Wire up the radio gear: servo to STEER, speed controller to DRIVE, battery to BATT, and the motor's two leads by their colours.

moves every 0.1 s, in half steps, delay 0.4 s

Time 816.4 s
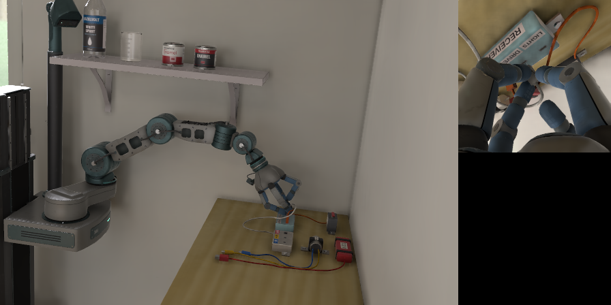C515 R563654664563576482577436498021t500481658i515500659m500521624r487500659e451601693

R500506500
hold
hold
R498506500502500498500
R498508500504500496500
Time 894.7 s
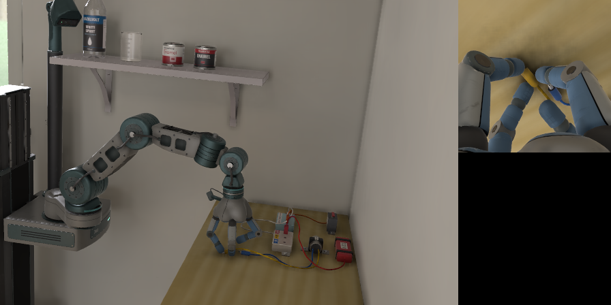C515 R516665601506600500600494498032t500469657i515500658m500521624r485500658e444588621

Rt500501502i495500497
Ri494500497r503500499
hold
hold
hold
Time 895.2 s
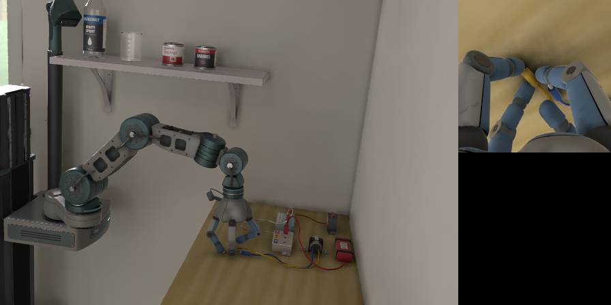C515 R516665601506600500600494498032t500469658i515500658m500521624r487500657e444588621

Rt500499497i492500499r508500499
Rt500499496
Rt500498496i492500499r508500499
Rt500499498i491500499r512500496
Rt500500501i489500496r515500493
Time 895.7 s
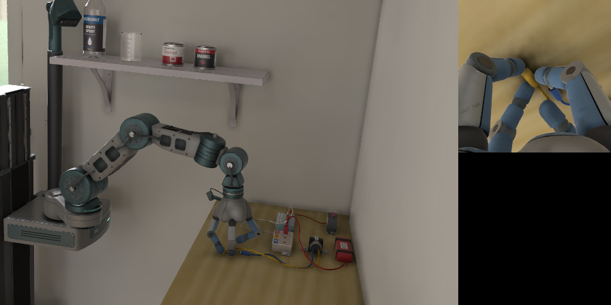C515 R516665601506600500600494498031t500470659i514500657m500521624r486500658e444588621

Rt500501503i485500493r516500492
hold
hold
Rt500501501i499500498r502500497
Rt500501501i501500498r501500498
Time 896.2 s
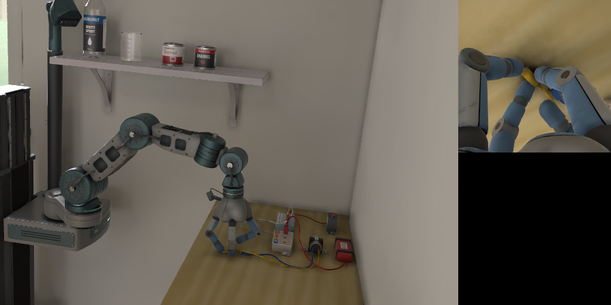C515 R516665601506600500600494498033t500468655i513500661m500521624r487500661e444588621

Ri502500499
Rt500501501i498500497r505500496
Ri493500495r508500495
R506492499500500496500t500501500i488500494r511500494
R510476499499500492500
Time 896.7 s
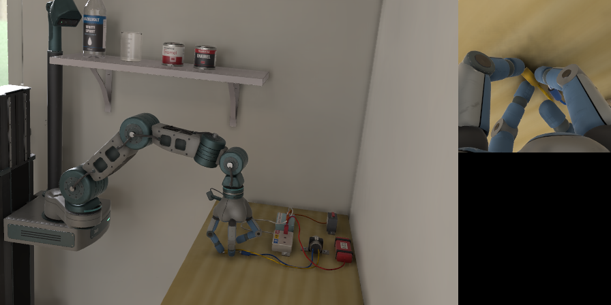C515 R516665601506600500600494498032t500470658i514500659m500521624r486500660e444588621

R518466496501500488500t500499498i492500499r506500499
R524464496501500488500t500498497r509500498
R522476496499500490500t500498497i492500499
R512490499t500499500i488500496r513500495
Rt500501502i484500493r516500492
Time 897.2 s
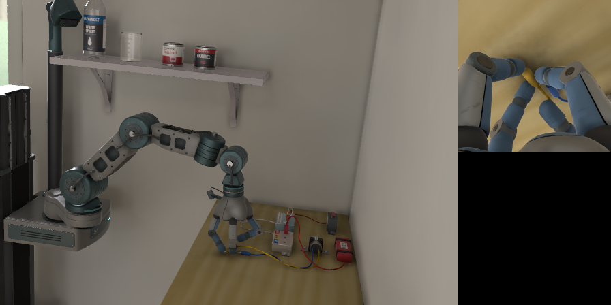C515 R518662601510600500599490498031t500470658i513500658m500521624r487500658e442587621

hold
Ri497500497r503500497
Rt500511500i499500498
Ri500500498r503500497
Rt500512499i497500497r506500496
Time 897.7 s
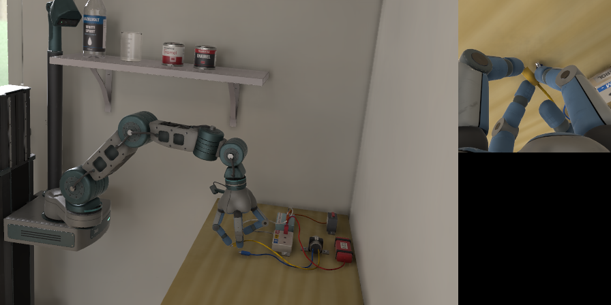C515 R521658600515599499599485498033t500469657i513500661m500521624r487500660e442587621

Rt500513498i493500495r509500494
Rt500512498i488500493r511500494
Rt500508498i483500491r513500494
hold
hold
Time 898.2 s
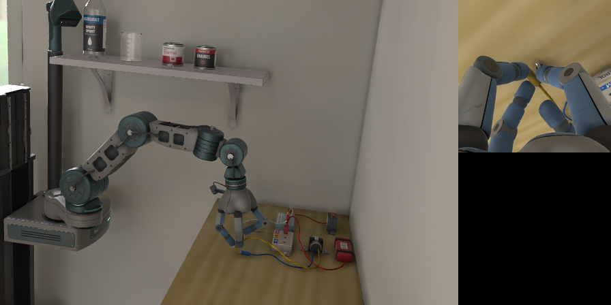C515 R521658600515599499599485498021t500481658i515500659m500521624r488500658e442587621

Rt500492499i493500499r503500499
Rt500488498i490500498r505500498
Rt500489497r508500497
Rt500497500i486500494r512500495
Rt500501502i484500491r515500493
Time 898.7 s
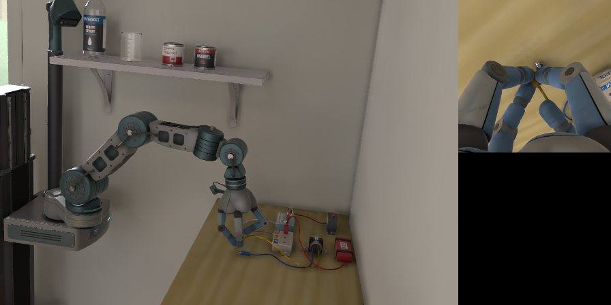C515 R521658600515599499599485498016t500485658i514500658m500521624r488500658e442587621

Rt500507502i485500492r517500491
Rt500507501i486500492r518500490
Ri487500493
Ri487500493r518500490
hold
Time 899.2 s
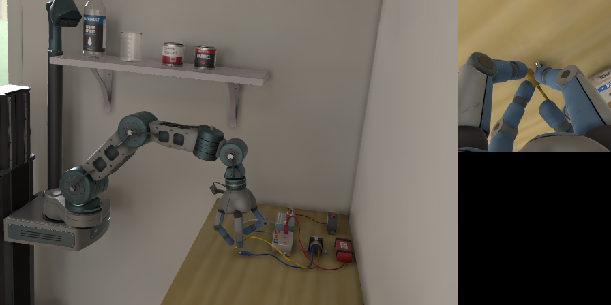C515 R521658600515599499599485498026t500476657i512500660m500521624r487500660e442587621

Rr518500490
hold
hold
hold
R506488503504498496500
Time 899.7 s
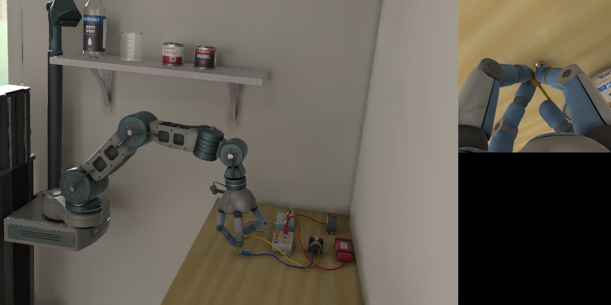C515 R521658600515599499599485498020t500482658i514500660m500521624r489500658e442587621

R515476511505494489500
R534466523508490479500
R556464533513488471500
R568472539515486466500e506514481
R571482543515484466500
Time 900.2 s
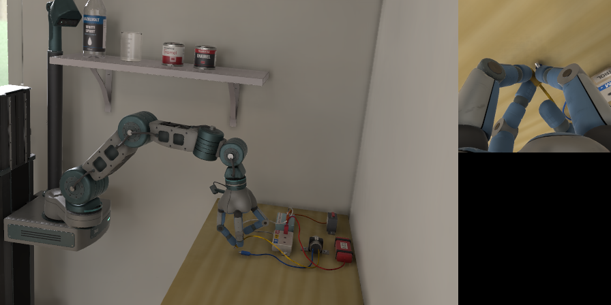C515 R522656601517598501598483499020t500482658i515500660m500521624r490500658e442587621

R573492547515484466500
R575500547515484466500
R575510545515486466500
R571516543513486469500
R556518535508490481500
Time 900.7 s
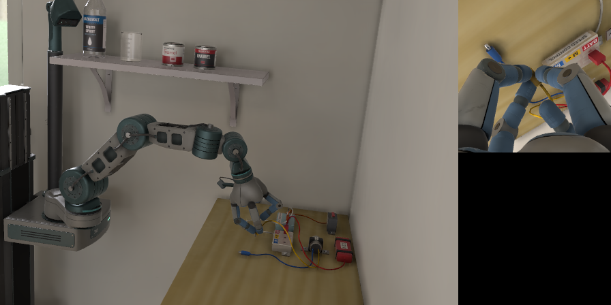C515 R538649611541590514590457507019t500482658i515500660m500521624r490500658e444590618

R538516522505496491500
R519512510
R506510503
hold
hold
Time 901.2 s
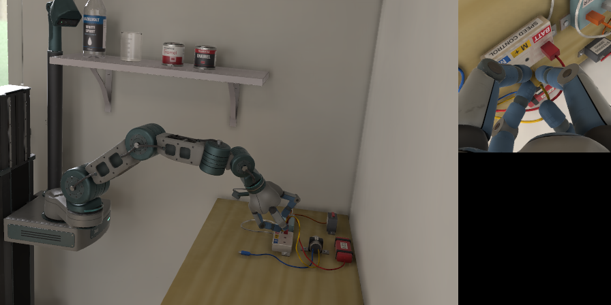C515 R556651622558577528578438511019t500482658i515500660m500521624r490500658e451596617

hold
R498504500498500500500
R498510500
R498512500
R500510498
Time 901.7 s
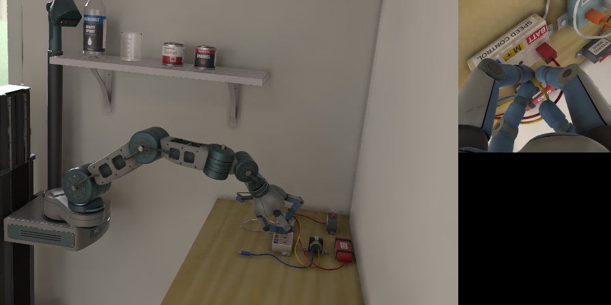C515 R557653623558576529577437510019t500482658i515500660m500521624r490500658e452597617

R500508498
R500510500
hold
hold
hold
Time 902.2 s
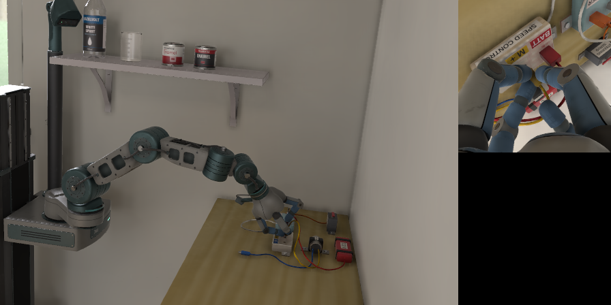C515 R557655622558576528577437511019t500482658i515500660m500521624r490500658e451597617

R498506500497502508500
R500506500496502517500
R500508500495500515500
R500510498
R496514498
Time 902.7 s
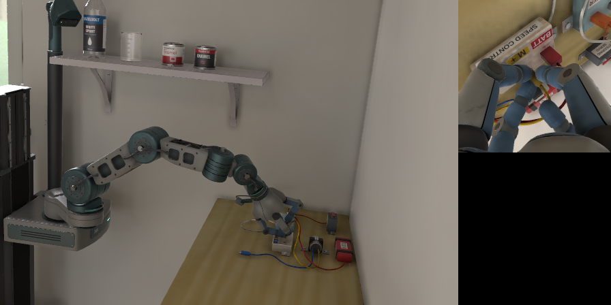C515 R557655622558577528578438511019t500482658i515500661m500521624r490500658e452597618

R498516498
hold
R498514498
hold
hold
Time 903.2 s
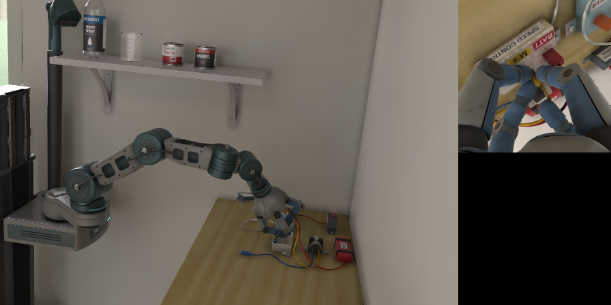C515 R557656623553580526581442512019t500482658i516500661m500521624r491500657e454598619

R498510498
R498506498
hold
R500504498
hold
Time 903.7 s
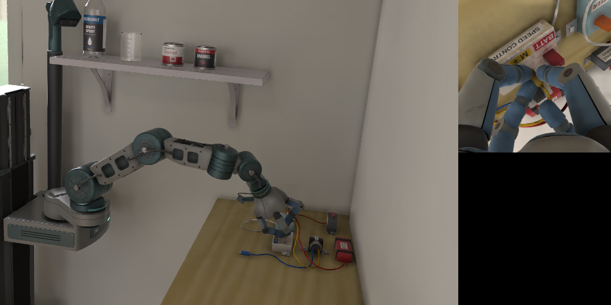C515 R557656623553580526581442512019t500482658i516500661m500521624r492500657e454598619

hold
hold
R498508498
R498510498
R498514498
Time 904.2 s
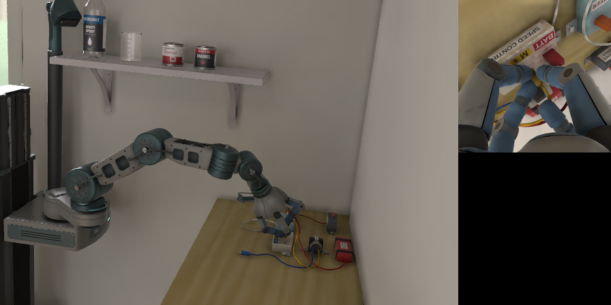C515 R557656622553581526581443512019t500482658i516500661m500521624r492500657e454598619

R498516498
hold
hold
R498510498
R498506498
R500504498
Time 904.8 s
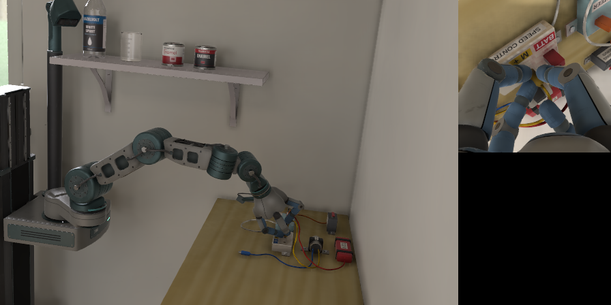C515 R556656622554580526581442512019t500482658i516500661m500521624r492500657e454598619

R500502498
hold
hold
R498502498
hold
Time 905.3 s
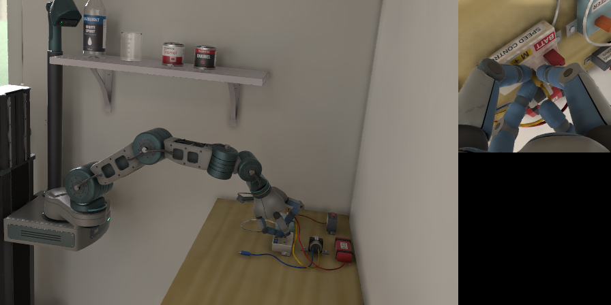C515 R556656622553581526581443512019t500482658i516500661m500521624r492500657e454598619

R500500500
hold
hold
hold
Ri508500500r493500500
Rr492500500
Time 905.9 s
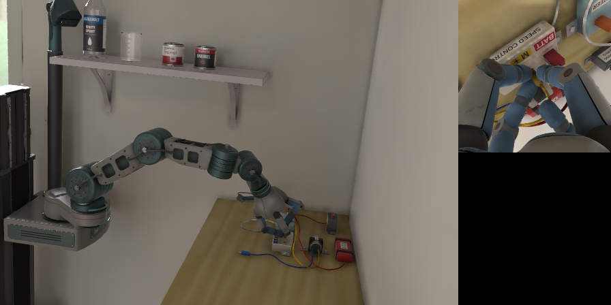C515 R556656622553581526581443512019t500482658i516500661m500521624r492500657e454598619

Ri508500500r492500500
R500500500i507500499r496500501
R500500502i502500498r501500500
Ri501500498
Ri497500497r503500500
Ri494500496
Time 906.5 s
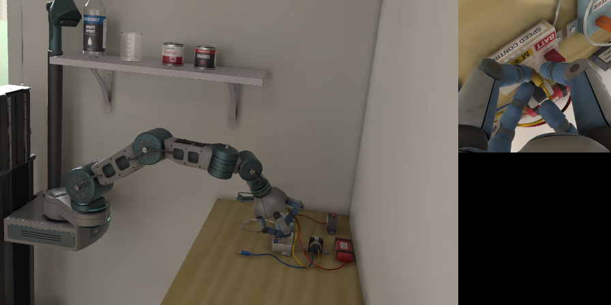C515 R556656622552581526582443512019t500482658i524500660m500521624r484500657e454598619

Ri496500498
Ri498500500
Ri500500502
Rr499500500
R500498498
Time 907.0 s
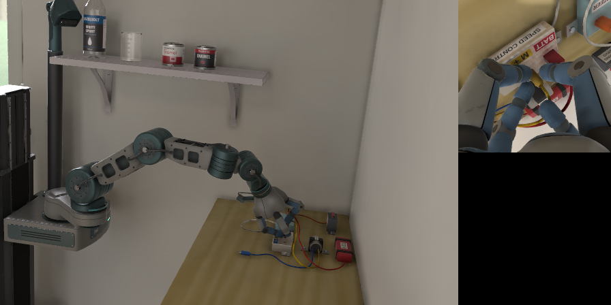C515 R556656623552581526582443512019t500482658i519500656m500521624r487500657e454598619

R500492498494498505500
R500486500487496509500
R503484506483496510500
R505484506483496510500
R505484506483496512500
R505486510485496510500
R505492508490498505500
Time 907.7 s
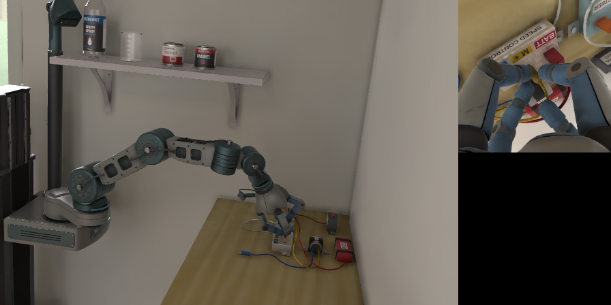C515 R556654623548585521584448518019t500482658i520500658m500521624r486500657e457598622

R502496500496500502500
hold
R500500502
Rt500496500i492500500r504500500
hold
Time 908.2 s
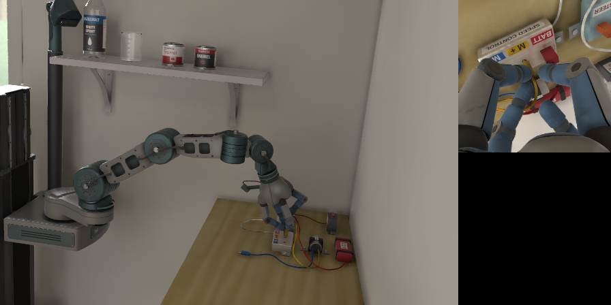C515 R557651623542590513586456525019t500482658i520500658m500521624r486500657e461600626

Ri492500500r504500500
Ri495500500
hold
hold
hold
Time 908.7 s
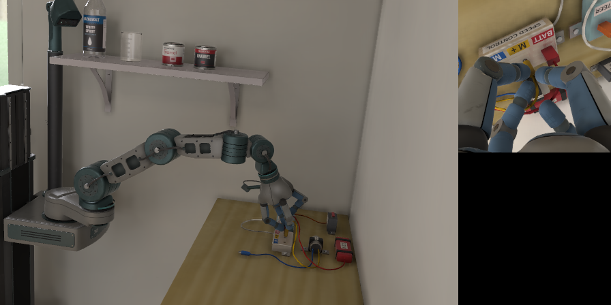C515 R557651624542590513586456525023t500478658i513500658m500521624r489500657e461600626

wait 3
R500506500
R500510500
R498514500
R498514500
R498516498i499500499
R498520498
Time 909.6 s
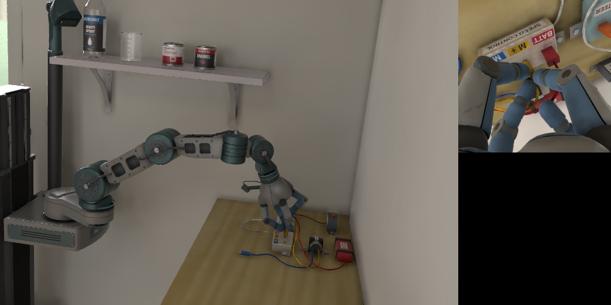C515 R557652624542590513586456525023t500478658i510500658m500521624r490500658e461599626

R498524498r502500499e498506496
R500528498e498510496
R500526498i498500500e500508498
Rr503500500e502506500
Ri497500501
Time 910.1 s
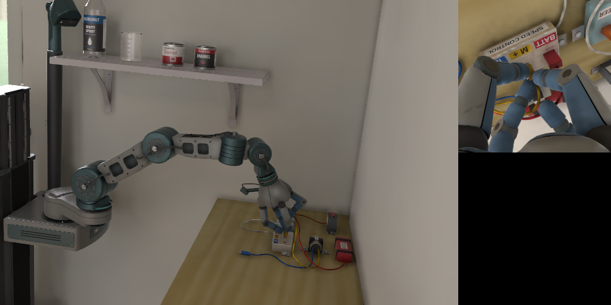C515 R557653624543589513586455525023t500478658i510500657m500521624r490500657e459599626

hold
hold
R500530500
R500536500
R498540500
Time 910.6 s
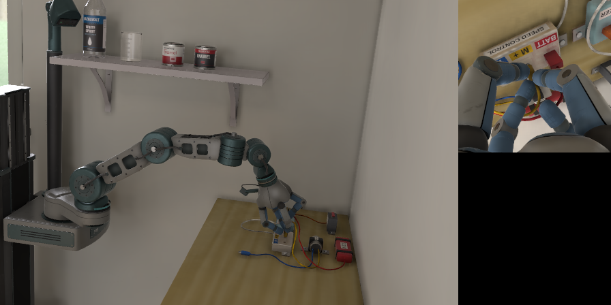C515 R557654624544589513585454525023t500478658i509500658m500521624r489500658e459599626

R500538500i501500499r502500499
Ri501500498r503500498
Ri502500498r504500497
Ri500500499r504500498
Ri498500500r504500499
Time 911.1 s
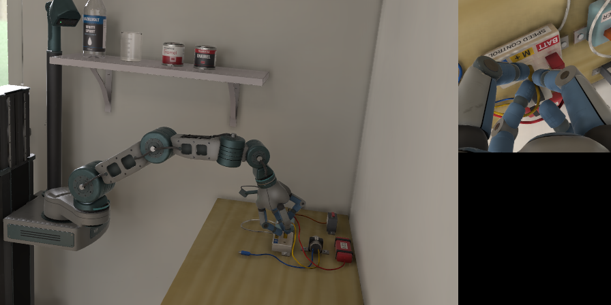C515 R556655623544589513585454525023t500478658i509500658m500521624r489500658e458599625

Ri492500499r503500501
R500526504
R502520502
R502514502
R502508502
R504504502
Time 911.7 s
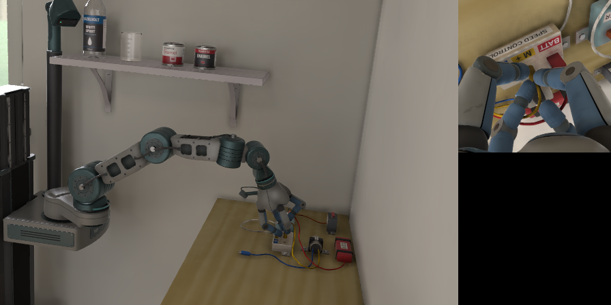C515 R556655623544589513585454525023t500478658i511500656m500521624r490500657e458599625

R504502502i499500500r501500499
Rr502500498
Ri497500499r501500497
R502504500r502500497
Ri496500498r504500497
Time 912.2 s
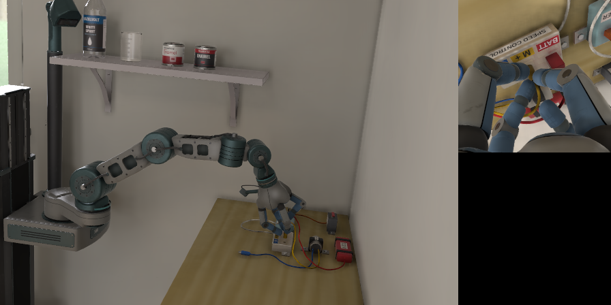C515 R556654623542590513586456525023t500478658i510500658m500521624r490500659e459599626

Ri495500498r506500497
R502510500
R502518500
R502526500i501500500r502500501
R502534500r505500501
R502540500r508500499
R502546502i498500501r508500499
